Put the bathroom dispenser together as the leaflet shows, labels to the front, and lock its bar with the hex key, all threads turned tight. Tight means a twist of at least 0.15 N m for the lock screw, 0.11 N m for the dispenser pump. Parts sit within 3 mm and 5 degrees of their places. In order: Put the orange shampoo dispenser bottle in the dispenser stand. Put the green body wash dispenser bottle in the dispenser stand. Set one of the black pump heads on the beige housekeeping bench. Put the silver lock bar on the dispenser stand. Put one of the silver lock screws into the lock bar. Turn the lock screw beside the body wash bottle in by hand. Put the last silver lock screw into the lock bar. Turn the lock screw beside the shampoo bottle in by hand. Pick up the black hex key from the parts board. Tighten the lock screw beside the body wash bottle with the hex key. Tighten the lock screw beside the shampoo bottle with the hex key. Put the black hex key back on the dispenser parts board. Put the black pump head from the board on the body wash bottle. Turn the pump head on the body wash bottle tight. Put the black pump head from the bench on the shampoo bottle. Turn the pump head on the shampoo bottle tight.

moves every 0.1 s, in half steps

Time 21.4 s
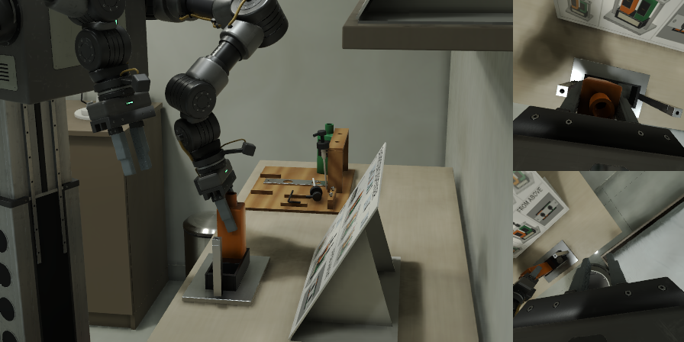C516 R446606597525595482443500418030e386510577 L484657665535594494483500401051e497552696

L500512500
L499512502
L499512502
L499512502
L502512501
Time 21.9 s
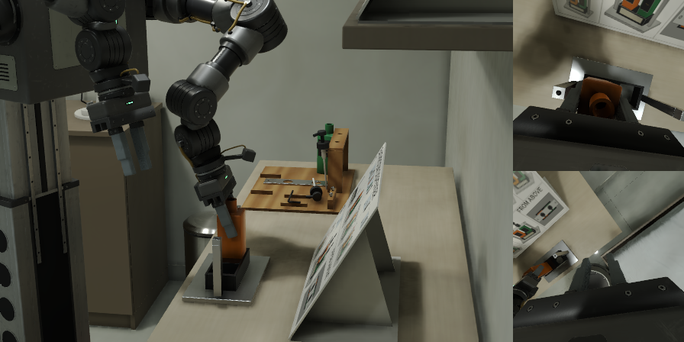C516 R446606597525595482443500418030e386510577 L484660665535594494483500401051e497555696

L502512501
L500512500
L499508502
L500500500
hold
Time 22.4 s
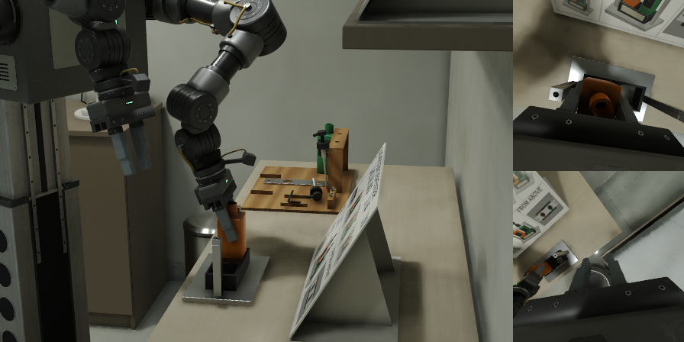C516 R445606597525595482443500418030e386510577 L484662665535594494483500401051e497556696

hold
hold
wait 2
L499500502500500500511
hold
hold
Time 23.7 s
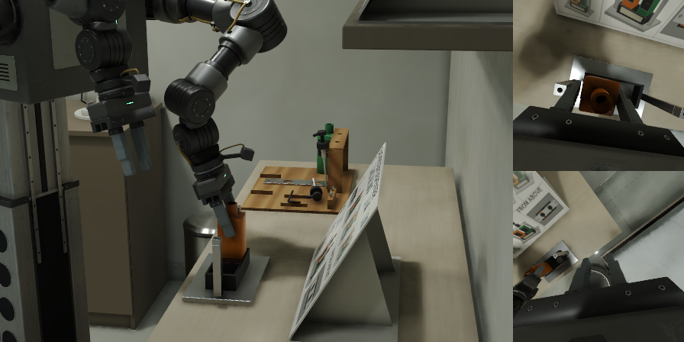C516 R446606596525595482443500418030e386510577 L483658666534594494483500401062e496553695

L462396506e481410481
L459384507e469384479
L472384514e477384494
L489392519502500501500e487378514
L522406529505502504500e509388541
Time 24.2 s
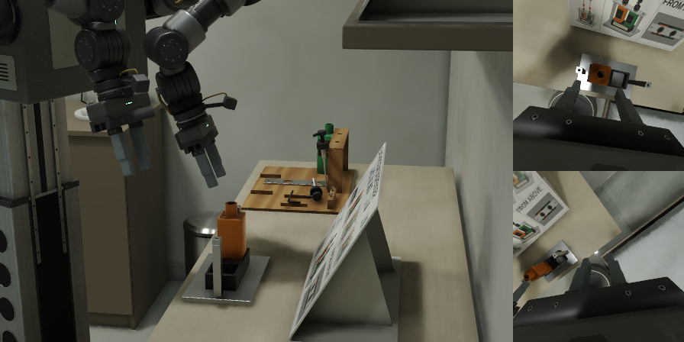C516 R445606596525595482443500418030e386510577 L475630668535594494483500402062e492526694

L554424538506502506500e538412568
L584440551507504509500e566440597
L604454560507504509500
L610464568507506509500e582480630
L610466574506506508500
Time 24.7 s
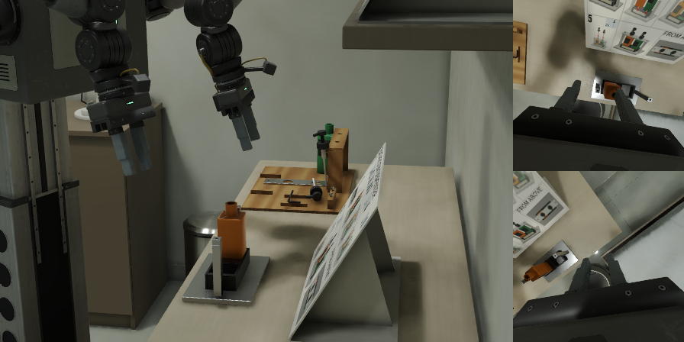C516 R446606597525595482443500418030e386510577 L496616681528596498479505402062e507512718

L603472581506506508500
L597474585504506508500
L593478592502506505500
L591482597502506505500e525498636
L587486602502506507500e515502634
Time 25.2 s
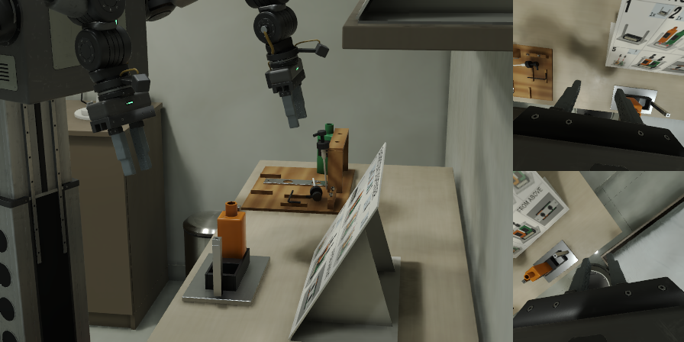C516 R446606597525595482443500418030e386510577 L521609703522598500473506404062e519510753

L581490607500506506500e506508635
L574492610500506506500e501524636
L569496613499506504500e496540634
L562498619499506504500
L555504621499508504500
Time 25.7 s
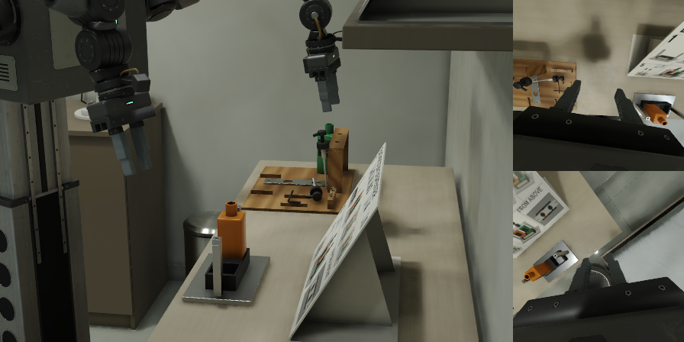C516 R446606597525595482443500418030e386510577 L540608731517599498467504406062e519517788

L548506625499508502500
L541510626497506501500
L534512628496506501500e454542609
L528516631496506501500
L522518631496508499500
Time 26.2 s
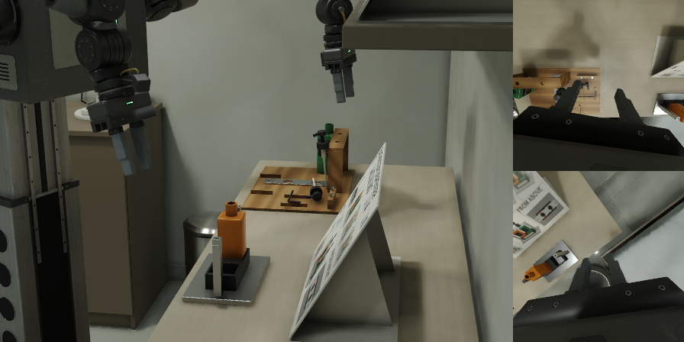C516 R446606597525595482443500418030e386510577 L550610763514599494461500408062e509528817

L515522632499508497500
L506526629499506497500
L499528629497506497500
Re498500499 L491530628498506495500e428576566
L485532628498506495500e426558559
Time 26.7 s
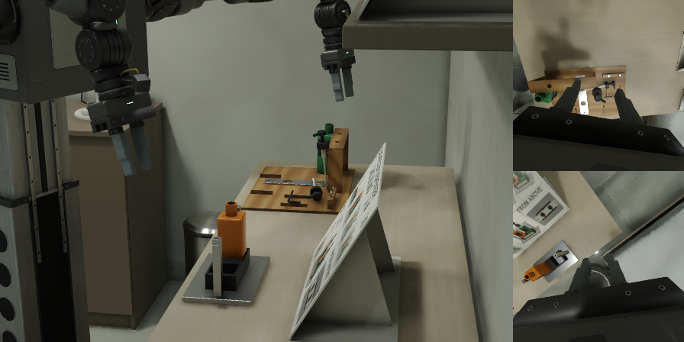C516 R446606597525595482443500418030e386510577 L552617796516598489456497410062e492547838

L477536632499506496500e421532555
L475538627498506493500e421510551
L468540622500506494500e425492544
L463542618499504491500e422486541
L462550608499504491500
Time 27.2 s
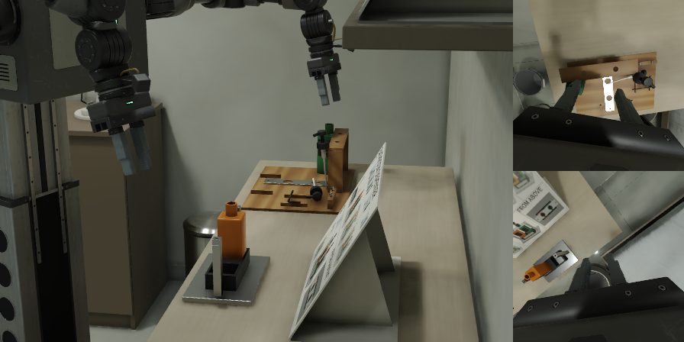C516 R446606597525595482443500418030e386511577 L545628828520597487451498413062e473550850

L464558598501504492500
L474566574500504494500
L487570549
L497560527501502498500e508514496
L503542510e510516495
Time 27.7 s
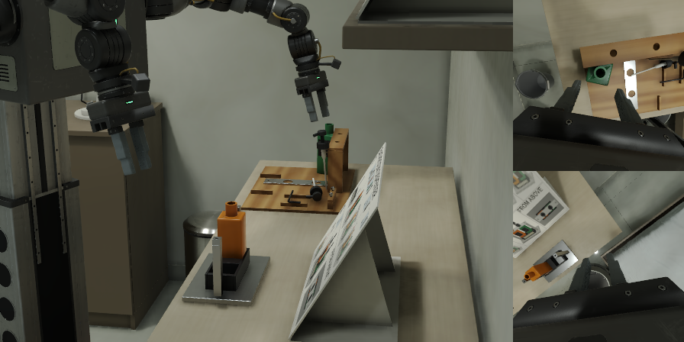C516 R446606597525595482443499418030e386510577 L539644845523596486448500414062e467551852

L504522501
hold
hold
hold
hold
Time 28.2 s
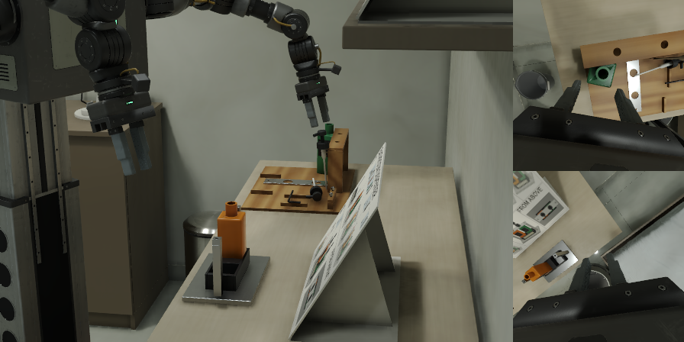C516 R446606597525595482443500418030e386510577 L540646846524596486448500414062e468552852

L501506498
L501512496
L504524495
L506534494
L510544491
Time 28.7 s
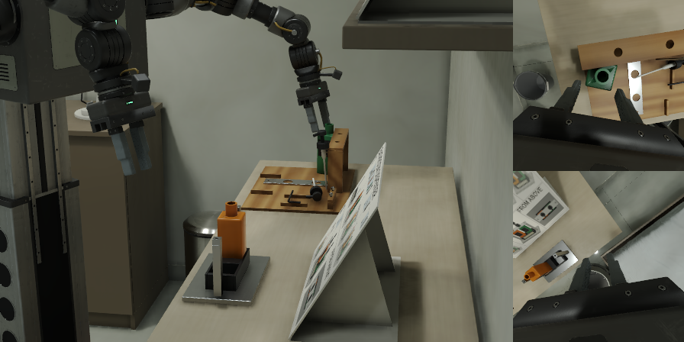C516 R445606597525595482443500418030e386510577 L541651845524596486448500414062e470553851

L512548491
L511542493
L508530494e526498486
L503518497e520494490
L498510499e515494495
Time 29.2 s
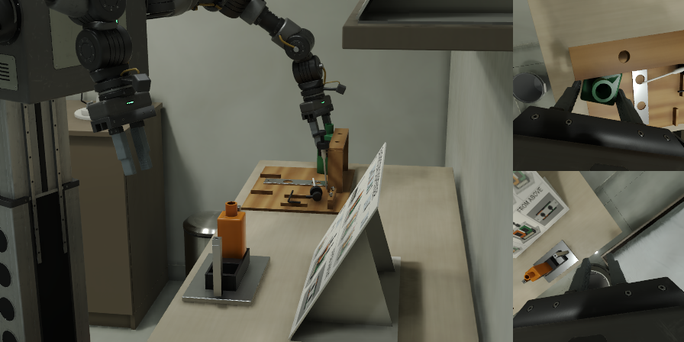C516 R446606597525595482443499418030e386510577 L543660843524596486448500414062e478553847

Le507496498
hold
hold
hold
L500500500498500499460
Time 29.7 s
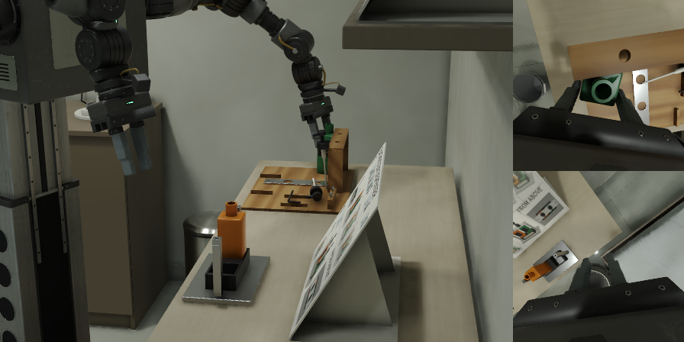C516 R446606597525595482443499418030e386510577 L543661843524596486448500414062e478553847

L500500500498500499460
L500498500500500500460
L500498500500500500460
L500498500500500500490
L500498500500500500490
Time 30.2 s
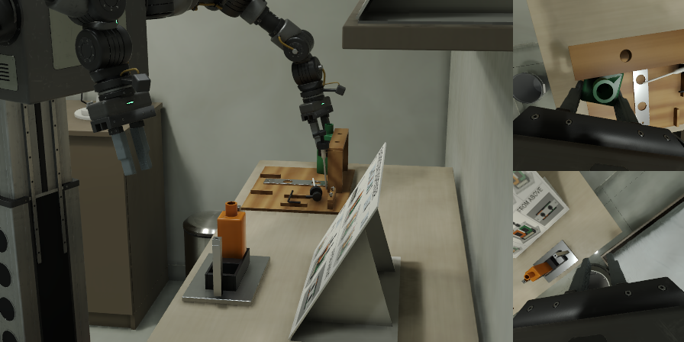C516 R446606597525595482443499418030e386510577 L543661843524596485448500414051e478553847

L500498500500500500490
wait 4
L498498499
L494498500
L489498500
L487498500e494494504
L485496499e499490504
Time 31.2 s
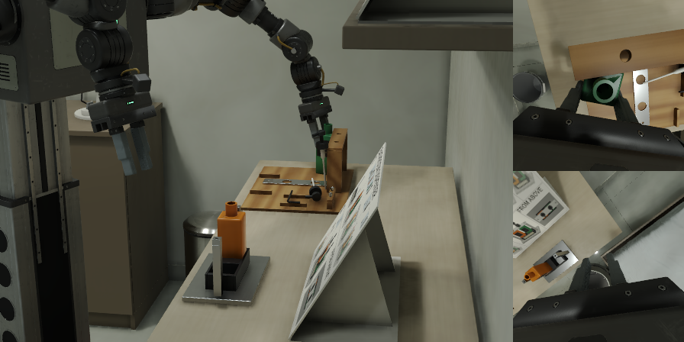C516 R446606597525595482443499418030e386510577 L542661843524596486449500414051e477552848

L485496499e499490504
L487496500e497492503
L488496498e497494503
L487496500e495492502
L487496500e494498504
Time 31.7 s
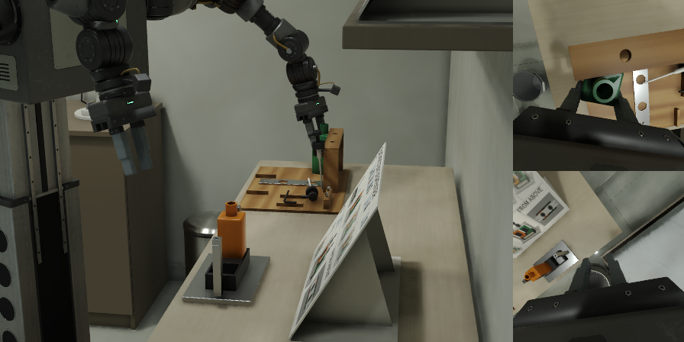C516 R446606597525595482443499418030e386510577 L539661843524596486449500414051e476550848

L487496500e492496504
L487496500e490500505
L489496500e492498504
hold
hold
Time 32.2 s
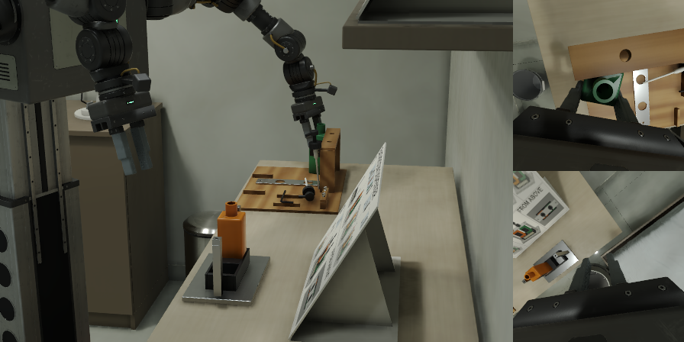C516 R446606597525595482443499418030e386510577 L537661844524596486449500414051e474550849

hold
hold
hold
hold
L499494496
B500500501
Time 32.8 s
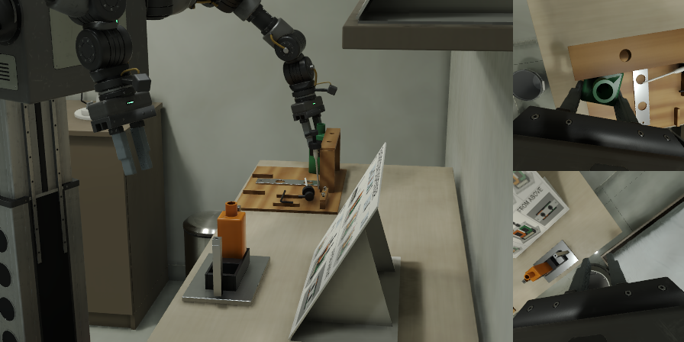C516 R446606597525595482443499418030e386510577 L537661844524596486449500414051e474550849

R502500501 L500496494500502500500 B500500503
R504500501 B500500505
R506500502500498500500 L502496494500502500500 B500500506
R503500503 L505496493 B500500507
R503500503 L508496488500504500500 B500500508
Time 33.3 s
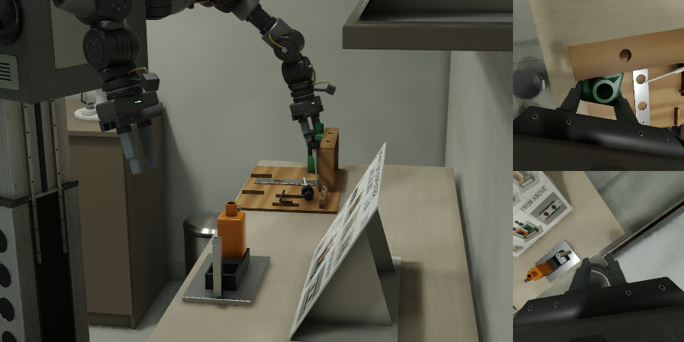C516 R449606599525595483446499416030e389510577 L536661845524596486450500414051e473550850

R503500503500498500500 L509496486500504500500 B500500510
R504500501 L512496485500504500500 B500500511
R504500501 L513496481500506500500 B500500512
R504500501 L516496478500506500500 B500500513
R503500503 L517496474500506500500 B500500514
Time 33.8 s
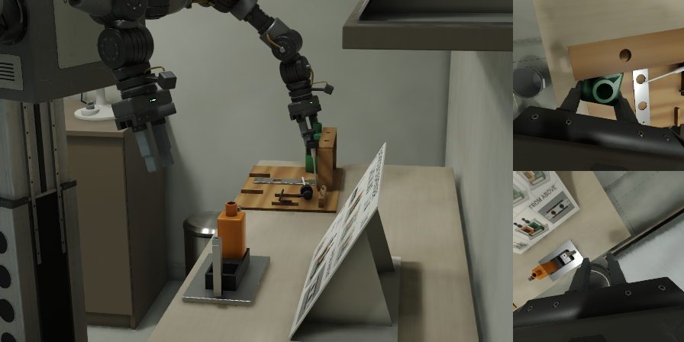C516 R456606602526595484450499413030e396510578 L534661847524596486451500413051e472550852

R503500503500498500500 L520496473500506500500 B500500515
R504498501 L523496470500508500500 B500500516
R504498501 L524496468500508500500 B500500517
R504500501 L525496464500508500500 B500500518
R501500503 L528496463500508500500 B500500519
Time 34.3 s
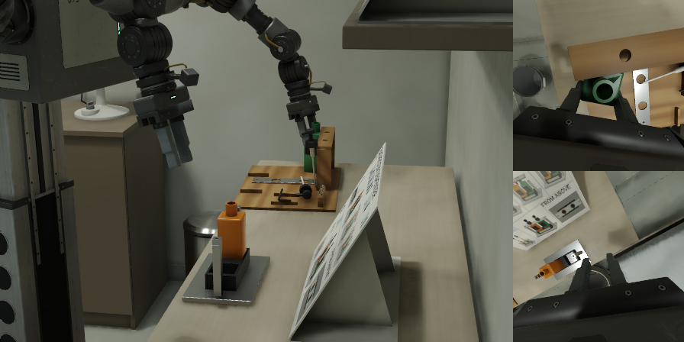C516 R464606608527595486456499410030e406510580 L533661848524596487451500413051e470550854

R501500503500498500500 L528496461500508500500 B500500520
R501500503 L531496460500508500500 B500500521
R504500501 L532496458500510500500 B500500522
L535496455500510500500 B500500523
R501500503 L535496453500510500500 B500500523
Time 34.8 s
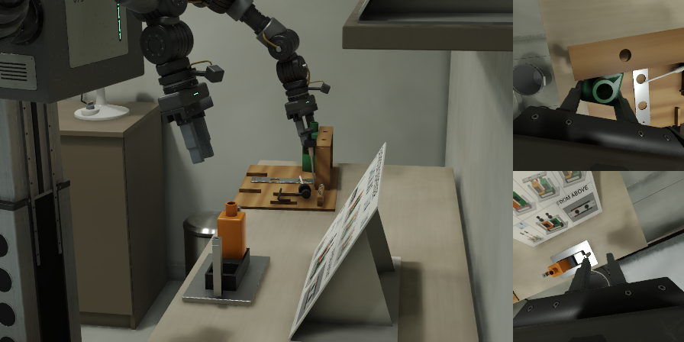C516 R473606616528595488464499407030e417510583 L532661849524596487452500412051e469551857

R499500502501498498500 L538496452498510499500 B500500523
R499500502 L539496450498510499500 B500500524
R500500500 L541496451498510499500 B500500525
R501500503 L541496449498510499500 B500500525
L541496449498512499500 B500500525
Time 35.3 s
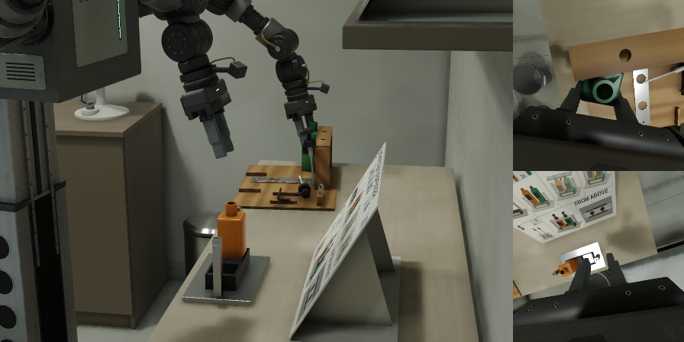C516 R483606625530595491473500404030e429511587 L532661850524596487452500412051e467552858

R501498503 L543496445498512499500e543500473 B500500526
L543496445498512499500e544498471 B500500527
L543496445498512499500e542498470 B500500526
L543496443500512500500 B500500526
L546496442500512500500 B500500526
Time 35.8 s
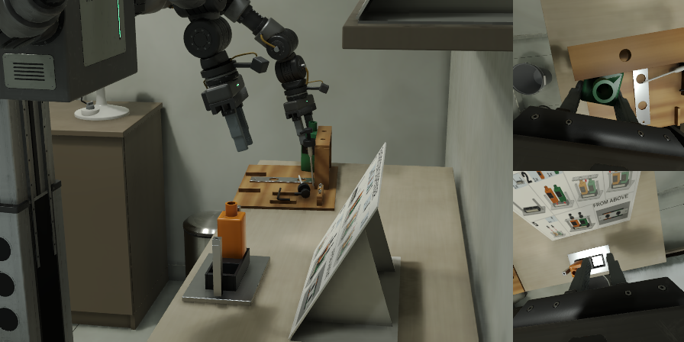C516 R492606635530595494482500402030e442511592 L531661850524596487452500412051e466553859

L546496442500512500500 B500500527
L545496444500512500500 B500500526
L544496441498512499500 B500500526
L546496442498512499500 B500500526
L544496441498510499500 B500500526
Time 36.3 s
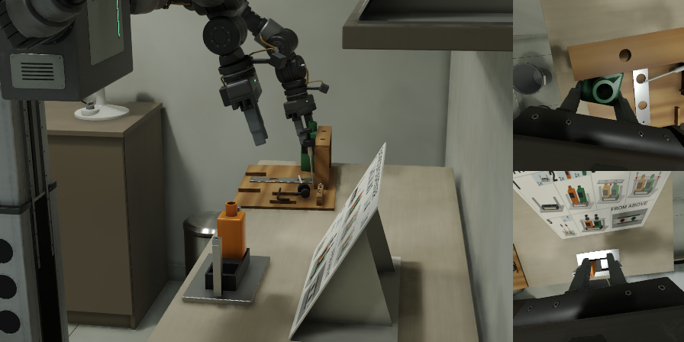C516 R499606646531595497492500400030e454511599 L531661850524596487452500412051e465554858

L545496444499510497500 B500500526
R499500497 L543496443499510497500 B500500525
L544496446499510497500 B500500524
R497500497 L545496444499512497500 B500500524
R497500497 L545496444500510500500 B500500523
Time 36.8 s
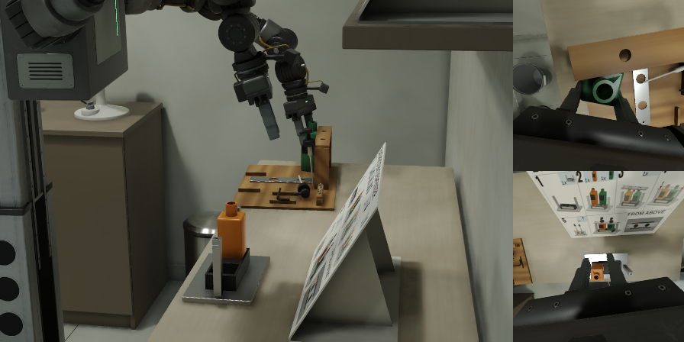C516 R505606657531595500501500400030e465511606 L531661850524596487452500412051e464556857

R498500495 L543496445500510500500 B500500522
L542496447500510500500 B500500522
R498500495 L539496448500510500500 B500500522
L539496450500508500500e537500462 B500500521
R498500495500502500500 L535496453500508500500e536500464 B500500519
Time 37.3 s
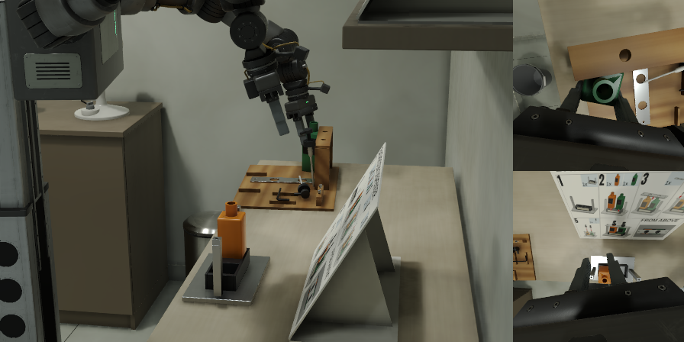C516 R510606666531595502508500400030e473511612 L532661849524596487451500413051e463557854

R498500495 L535496453500508500500e534500463 B500500518
R498500495 L535496453499508497500 B500500518
R498500495 L534496457499506497500 B500500517
R498498495 L531496460499506497500 B500500516
R496498492500502500500 L530496462500506500500 B500500514
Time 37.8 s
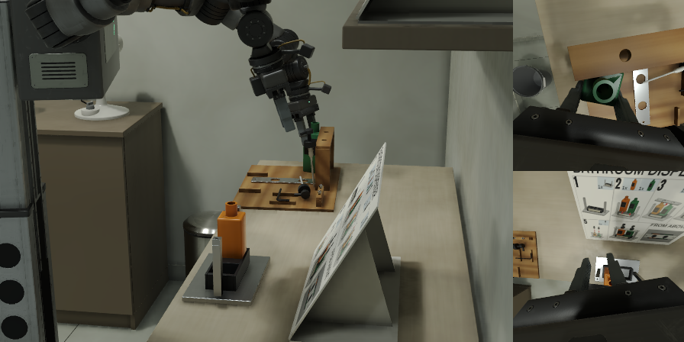C516 R513606673531595504513500401030e479511618 L533661848524596486450500413051e463558850

L528496463500506500500 B500500514
R498500493 L526496467500506500500 B500500512
R498500493 L523496470 B500500511
R496500492500502500500 L523496472500504500500 B500500510
R496500492 L520496473 B500500509
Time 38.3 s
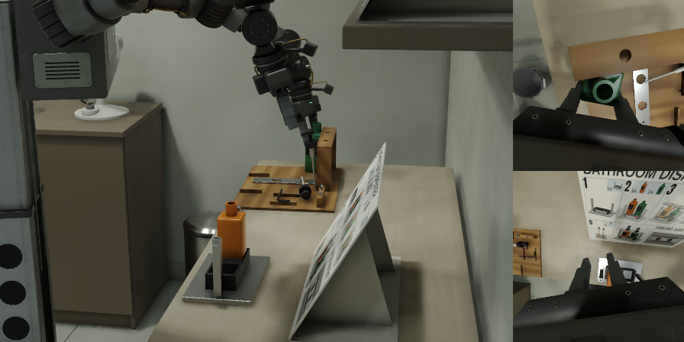C516 R514606677530595504516500401030e483511621 L534661847523596486449500414051e464560846

R496500492 L516496478498504499500 B500500507
R496500492 L514496479 B500500506
R496500492500502500500 L513496481499502497500 B500500505
L510496484 B500500504
R496498494 L508496488499502497500
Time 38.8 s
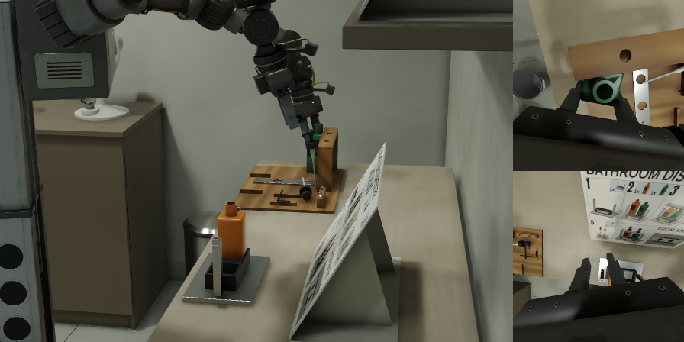C516 R514606678530595505517499401030e485511622 L535661845523596486449500414051e464561843

R496498492 L508496490
R496498492 L508496490
R498500493500502500500 L505496491
hold
R499500497
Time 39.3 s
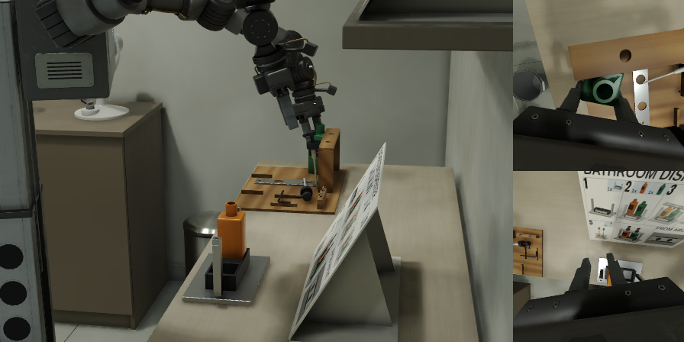C516 R514606677530595504516499401030e485511621 L537661843524596486448500415051e465562842

hold
hold
R501506509500498500470 L498498499500500500500
R504516525501494498500
R510532550501488498500
R513548572501484496500
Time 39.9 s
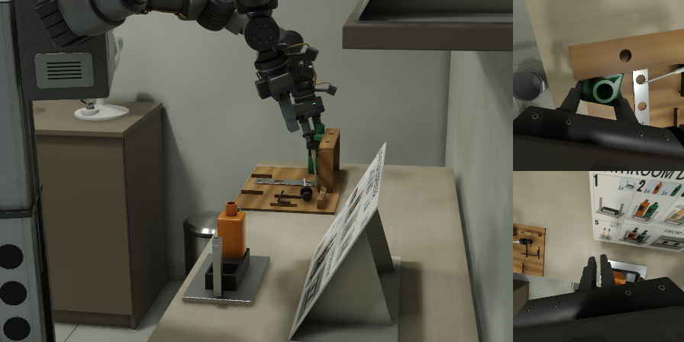C516 R516610684531595506521499402002e488513625 L536661843524596486448500415051e465562842

R514560592501478496500
R512566604501476496500e542552593 L500498500
R507570613502474494500e537554600
R501570613502476494500e530558595
R494570614504476495500e523560593
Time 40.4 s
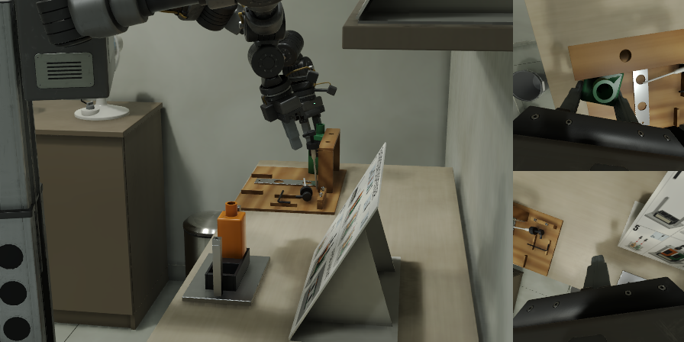C516 R518628711532594513541499409000e498527648 L537661843524596486448500415051e465561842

R491568616504476495500
R485568616504474495500
R479566615503474497500
R473566613503476497500
R469564612504478495500e489560593
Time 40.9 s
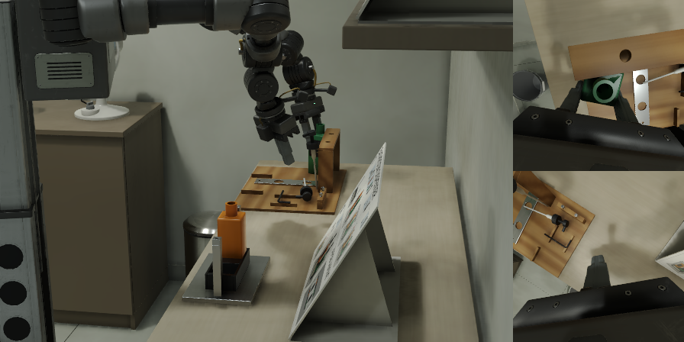C516 R514645740531593522559500419000e500543672 L537661843524596486448500415051e465561842

R463564612504476495500e482556593
R460562609504476495500
R454564609505478498500
R450560606505478498500e466582567
R446560600505478498500e461596556
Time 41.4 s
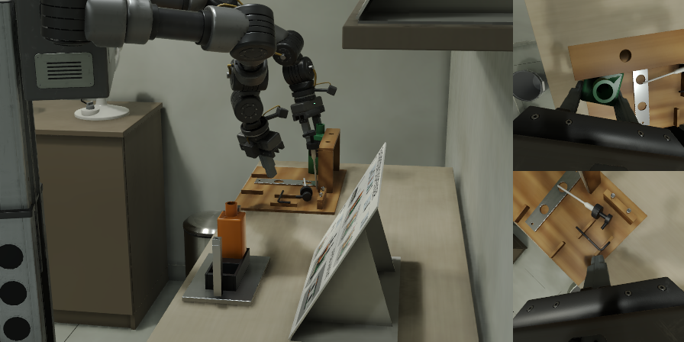C516 R503661767527591530574500433000e493560694 L537661843524596486448500415051e465561842

R447560592503480497500e455596550
R451560580503482497500e451590542
R459556564503486497500e453582530
R473550541503490497500
R486544523e472546514
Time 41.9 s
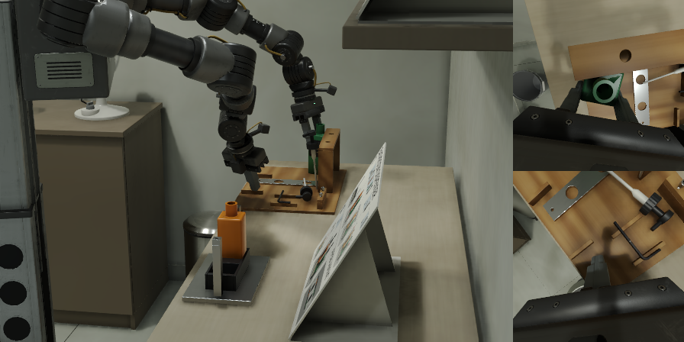C516 R493676784525590535582500443000e482581704 L537661843524596486448500415051e465562842

R495530509e482534502
R497520501e489526494
Re496512494
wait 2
R498500499
hold
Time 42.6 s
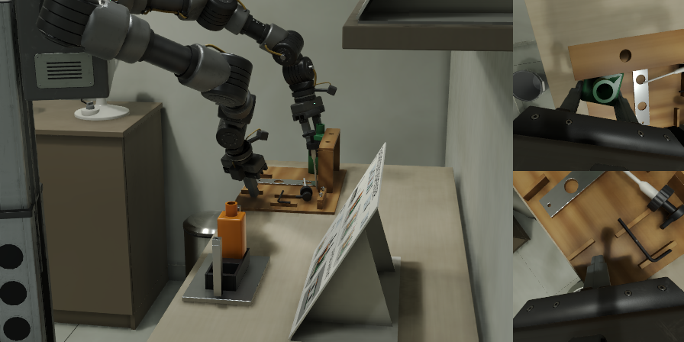C516 R492679784525590536582500443000e479586704 L537661843524596486448500415051e465562842

hold
hold
R500504500
R500510500
R498514499
R498514499
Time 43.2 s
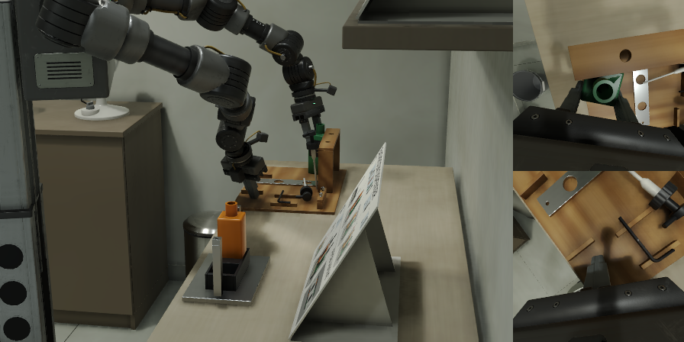C516 R492681784526590536582500443000e478587705 L537661843524596486448500415051e465562842

R500518500
R500520500
R500522500
hold
hold
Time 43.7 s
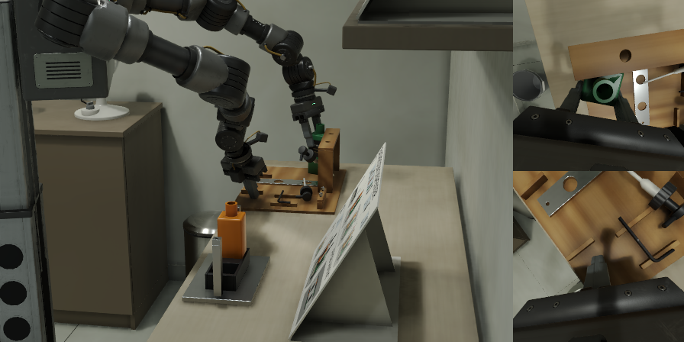C516 R492681784526589536582500443000e478587705 L536661843524596486448500415051e466562842

hold
hold
hold
hold
hold
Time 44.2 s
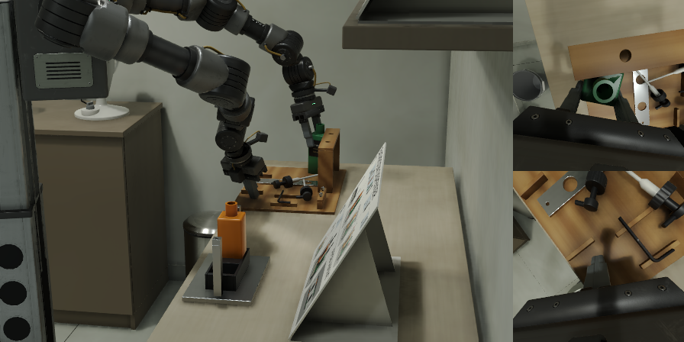C516 R492681784526589536582500443000e478587705 L536661843524596486448500415051e465562842

hold
hold
hold
hold
hold
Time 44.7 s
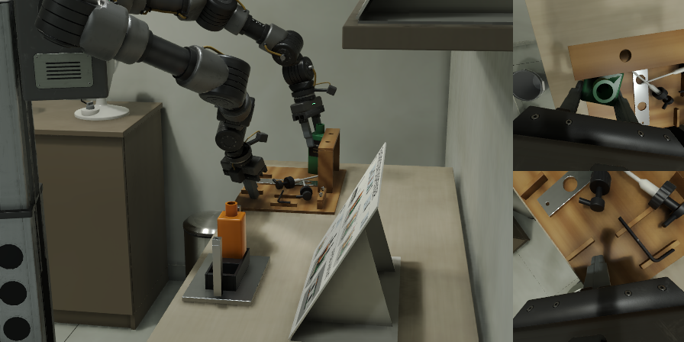C516 R492681784526589536582500443000e478587705 L536661843524596486448500414051e465562842

hold
hold
hold
hold
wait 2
L499498497
